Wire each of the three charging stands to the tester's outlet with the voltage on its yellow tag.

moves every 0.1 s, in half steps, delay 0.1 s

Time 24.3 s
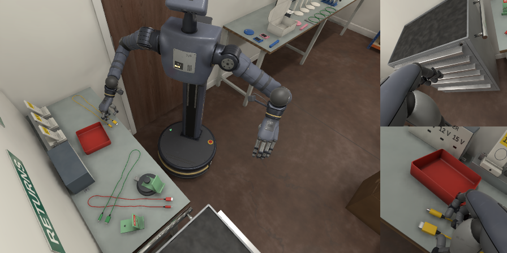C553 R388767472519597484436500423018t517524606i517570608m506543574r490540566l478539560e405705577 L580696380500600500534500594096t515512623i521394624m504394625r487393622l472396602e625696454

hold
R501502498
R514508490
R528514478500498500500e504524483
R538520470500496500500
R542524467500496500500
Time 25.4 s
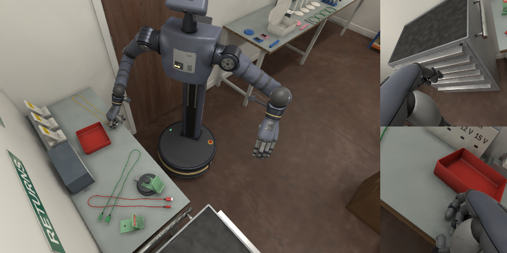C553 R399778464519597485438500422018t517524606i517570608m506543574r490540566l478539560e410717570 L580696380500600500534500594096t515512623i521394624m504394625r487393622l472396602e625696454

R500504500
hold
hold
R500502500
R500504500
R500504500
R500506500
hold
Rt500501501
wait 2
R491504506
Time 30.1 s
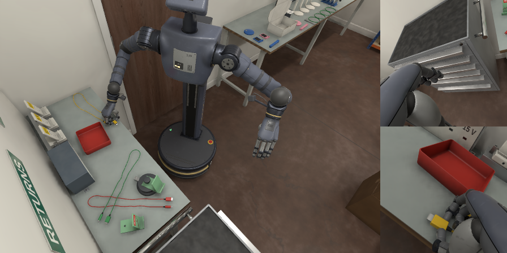C553 R389778471519597485438500421004t519533607i518561608m506543565r490541558l479540553e405709575 L580696380500600500534500594096t515512623i521394624m504394625r487393622l472396602e625696454

R500500500t501524483m500501498r500501498l500501498
R500494500t501524484i506475482m500501498
R500488500m500501499r500501499l500501499
R500478500t500520487i505478485m500501498r499501499l500501499
R501472498t499515491i504482489m500501498r499501498l500501498
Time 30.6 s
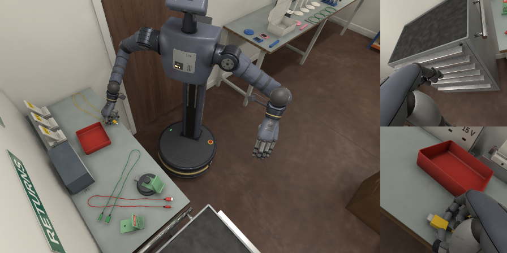C553 R389774471519597485438500422005t519532607i518561609m506545562r490542556l478541551e405708575 L580696380500600500534500594096t515512623i521394624m504394625r487393622l472396602e625696454

R498462492500510500500t499511494i503485492
R492452483500522500500t499510494i503486492r500501499l500501499
R488448471500534500500m500500501e516542475
R483446456500546500500e518564450
R480454449500556500500t500511494l501500501e522580424
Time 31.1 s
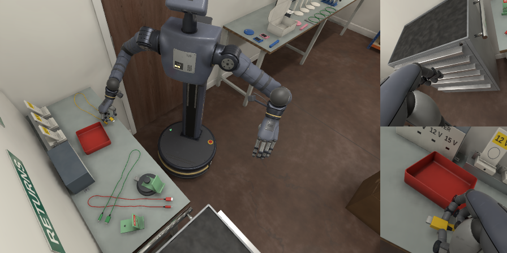C553 R386761463514597480417500444006t518532606i520560609m506545562r490543555l478542550e408716570 L580696380500600500534500594096t515512623i521394624m504394625r487393622l472396602e626696454

R478464446500562500500t501514493i502483490r500500501e525582402
R479480444502564501500t501516491i502481488e523576386
R479492444502564501500t502519489i504479485
R479500444500564500500t502521487i505477483
R479500444500564500500t502520488i505478485
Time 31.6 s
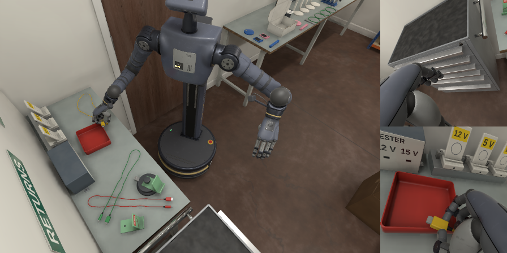C553 R379758448500597475400500500006t518532607i518560609m506545562r490543556l478542551e415735540 L580696380500600500534500594096t515512623i521394624m504394625r487393622l472396602e625696454

R479500444502562501500i505478484
R479502444502562501500i505479485e518510371
R479508444500562500500t501517490i504480487r500501499e518498379
R479516447500558500500t501515492i504483489e520490387
R482524450500554500500t501510495i503487492m500500499e520484399
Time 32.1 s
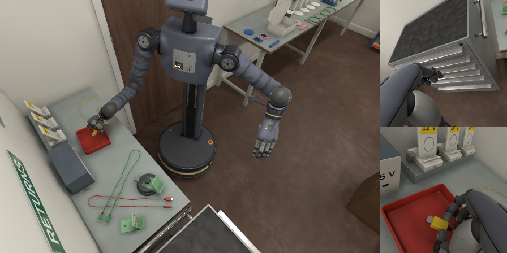C553 R374759434488597479414500550006t517532607i518560609m506545562r490543555l478542551e422738506 L580696380500600500534500594096t515512623i521394624m504394625r487393622l472396602e625696454

R483526456500548500500t501512493i503485490
R481524462500538500500t501515492i503483489m501500500
R478522464500528500500t501517490i502481487m500500501
R476518471500518500500t502520489i503478485
R478514479500508500500t502522487i503477483
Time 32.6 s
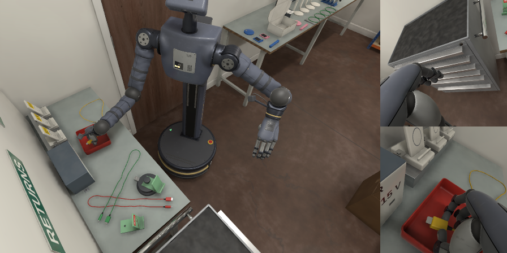C553 R367766424482597484435500576006t517532607i519560609m506545562r490544555l478542551e423731487 L580696380500600500534500594096t515512623i521394624m504394625r487393622l472396602e625696454

R485508486t502521487
Rt502517490i503481487m500500499l500500499
Rt501512493i502484490m500500498r500501499
Rt501510495i502487492m500500499r500500499
hold
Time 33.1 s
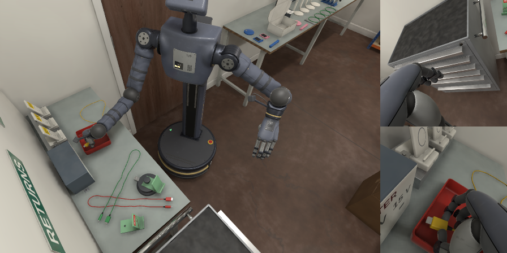C553 R366767422482597484435500576005t518532607i521560609m506545561r490544555l478542550e423729484 L580696380500600500534500594096t515512623i521394624m504394625r487393622l472396602e625696454

Rm500500501r500499501l500500501
hold
hold
hold
R488500490500504500500
R475500479503508499500
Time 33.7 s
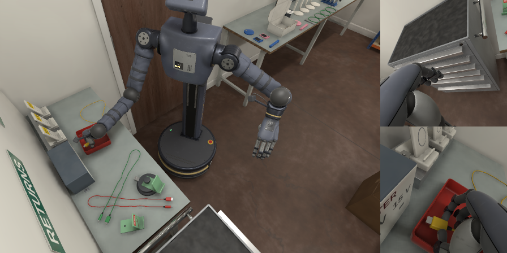C553 R366767422482597484435500576006t517532607i520560609m506545562r490543556l478542551e422729483 L580696380500600500534500594096t515512623i521394624m504394625r487393622l472396602e625696454

R469500471503510499500
R469500471501510498500
R475500477501510498500t502511494i501486491m500500501
R483498486t502513493i501484490
R492498495500502500500t502510495i500487492
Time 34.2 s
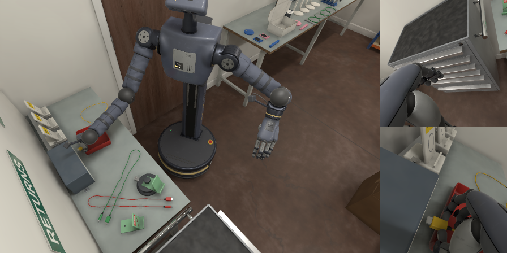C553 R359767415482598488442499582005t518532607i521560609m506545562r490543556l478542551e418718472 L580696380500600500534500594096t515512623i521394624m504394625r487393622l472396602e625696454

hold
hold
R500500500
hold
hold
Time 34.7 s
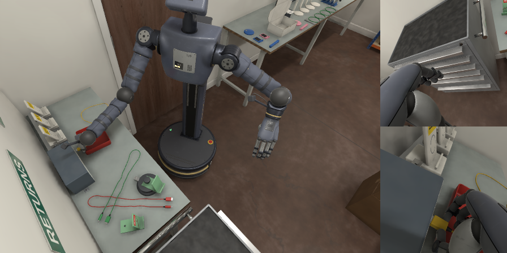C553 R358767415482598488442499582006t519532607i518560609m506545563r490543556l478542551e418718472 L580696380500600500534500594096t515512623i521394624m504394625r487393622l472396602e625696454

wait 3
R500500500500498500500
R500500500500496500500
R499500502500494500500
R499500502499494502500
R500498500499494502500
R500498500500494500500
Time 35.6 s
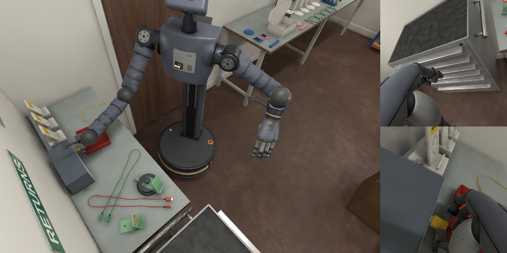C553 R358767415482597487439499579006t519532607i518560609m506545563r490543556l478542551e418720474 L580696380500600500534500594096t515512623i521394624m504394625r487393622l472396602e625696454

R500500500500494500500
R499500502499494502500
R499500502499494502500
R500500500500494500500
R500500500500494500500t499510494
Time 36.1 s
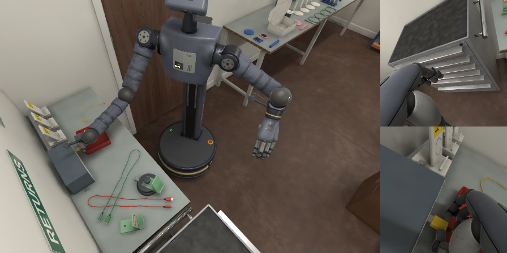C553 R358767415482597485434499575006t519532607i518560609m506545563r490543556l478542551e419722476 L580696380500600500534500594096t515512623i521394624m504394625r487393622l472396602e625696454

R500498500497494501500
R499500502497494501500
R499500502500494500500
R499500502500494500500
R500500500499494502500
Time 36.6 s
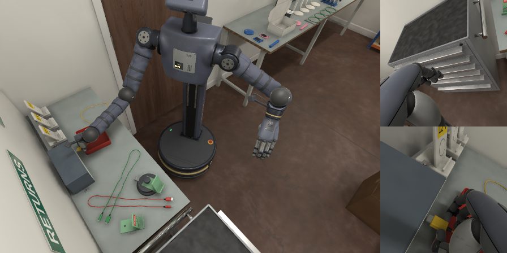C553 R358767415483597483430500571006t519532607i518560609m506545563r490543556l478542551e418723478 L580696380500600500534500594096t515512623i521394624m504394625r487393622l472396602e625696454

hold
hold
R500498500
hold
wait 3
R498500499500504500500
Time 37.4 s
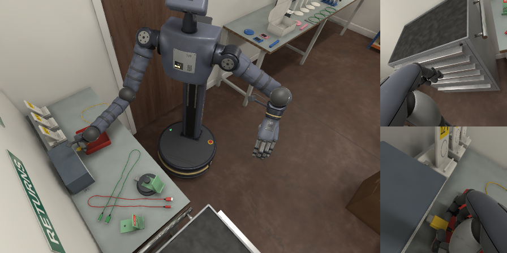C553 R358767415482597483429499570006t519532607i518560609m506545563r490543556l478542551e419724479 L580696380500600500534500594096t515512623i521394624m504394625r487393622l472396602e625696454

R496500495501506498500
R494500494
R496500495500502500500
R496498495501502503500
R495498492502504504500t499512494i503486491
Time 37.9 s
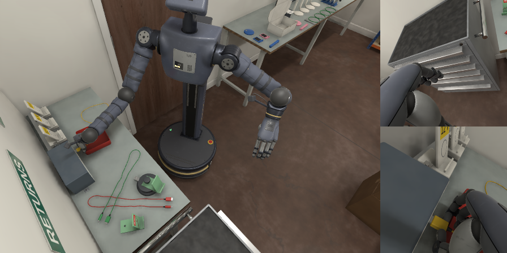C553 R357767414482597484431499573006t518532607i518560609m506545563r490543556l478542551e418722476 L580696380500600500534500594096t515512623i521394624m504394625r487393622l472396602e625696454

Rt500514492i504483489
Rt500516491i504481488
Rt502519489i505479486
R497500498t502521487i505477483
Rt503523485i506476481
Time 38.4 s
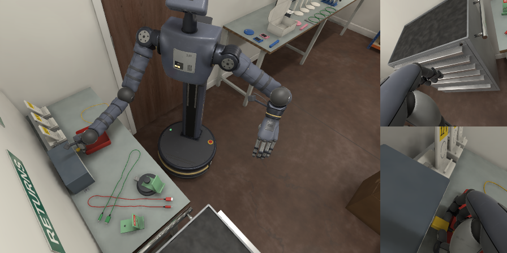C553 R357767414480597485432498574006t517532607i518560609m506545563r490543556l478542551e418721475 L580696380500600500534500594096t515512623i521394624m504394625r487393622l472396602e625696454

R495500497498500499500
R493500496i505476482
R492500495t502523485
R491500492500502500500
hold
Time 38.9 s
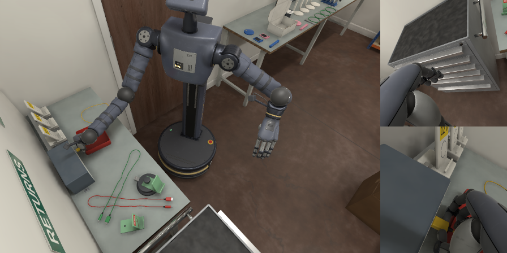C553 R356767414481597485433498574006t516532607i518560609m506545563r490543556l478542551e418720474 L580696380500600500534500594096t515512623i521394624m504394625r487393622l472396602e625696454

hold
Rt505522487i505476482
hold
hold
R494498491503500502500
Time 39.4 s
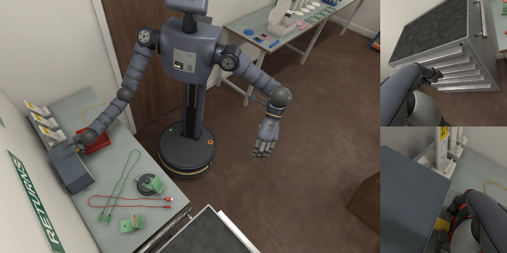C553 R356767413481597485433498575006t515532607i518561609m506545563r490543556l478542551e418719474 L580696380500600500534500594096t515512623i521394624m504394625r487393622l472396602e625696454

R493498488505500503500t505521487i505477483
R493496488502500504500
hold
hold
hold
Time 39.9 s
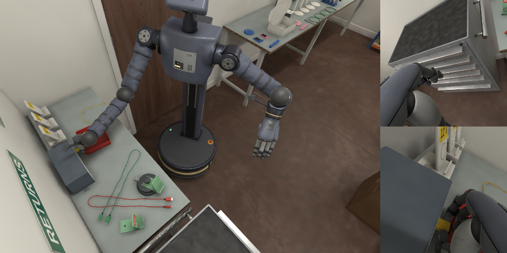C553 R355767413479597488434495575006t515533607i518561609m506545563r490543556l478542551e418718472 L580696380500600500534500594096t515512623i521394624m504394625r487393622l472396602e625696454

R495498485503500502500
R497498482504500505500
R497498482502500504500
R496500488502500501500
R492498495
